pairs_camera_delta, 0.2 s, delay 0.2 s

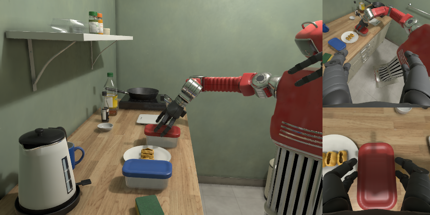R -5 92 1144, -59 74 31, 6 -35 94, 87, tips 18 -52 147, 18 52 146, -18 54 146, -18 -54 147. L 417 -97 662, -35 36 86, 87 -22 44, 126, tips 18 74 147, 18 -74 147, -18 -74 147, -18 74 147. Camera 494, 4 -96 -27

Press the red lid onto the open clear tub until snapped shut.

R: position x=-4 y=+6 z=+6 rotation rx=-4.3 ry=+0.5 rz=-2.1 grip=+1 thumb thumb_x=+0 thumb_y=+0 thumb_z=+1 index index_x=+0 index_y=+1 index_z=+1 middle middle_x=+0 middle_y=-21 middle_z=+0 ring ring_x=+0 ring_y=+21 ring_z=-1 | L: position x=+0 y=+0 z=+0
